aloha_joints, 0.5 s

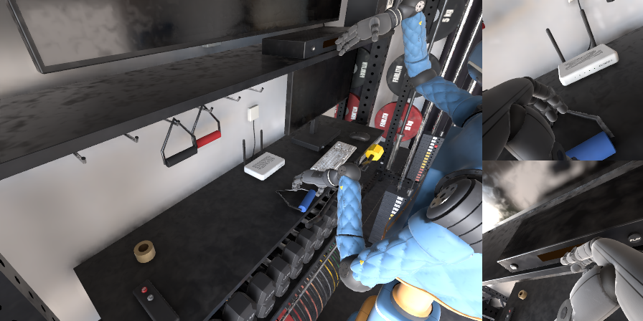R joints 95 44 -33 98 -83 89 -88, 438 -168 594, -6 89 -44, 98 -5 -22, 96, tips 17 -13 122, 29 106 124, 6 107 125, -18 107 121. L joints 21 7 -48 116 -15 -90 58, 452 12 72, 23 -17 -96, -97 -15 -21, 65, tips 17 -6 124, 27 -88 125, 6 -87 125, -16 -88 121. Torso joints 717. Camera 98 757 722, 59 -60 -54, -73 -68 -4
[0.375, 0.114, -0.841, 2.033, -0.266, -1.571, 1.019, 0.68, 0.017, -0.006, 0.124, 0.027, -0.088, 0.125, 0.006, -0.087, 0.125, -0.016, -0.088, 0.121, 1.663, 0.776, -0.568, 1.709, -1.447, 1.550, -1.538, 1.00, 0.017, -0.013, 0.122, 0.029, 0.106, 0.124, 0.006, 0.107, 0.125, -0.018, 0.107, 0.121, 0.717]

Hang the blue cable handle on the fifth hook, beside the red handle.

[0.303, 0.151, -0.852, 2.010, -0.317, -1.497, 1.069, 0.50, 0.017, -0.014, 0.124, 0.027, -0.080, 0.125, 0.006, -0.077, 0.125, -0.016, -0.079, 0.121, 1.663, 0.776, -0.568, 1.709, -1.447, 1.550, -1.539, 1.00, 0.017, -0.013, 0.122, 0.029, 0.106, 0.124, 0.006, 0.107, 0.125, -0.018, 0.107, 0.121, 0.717]
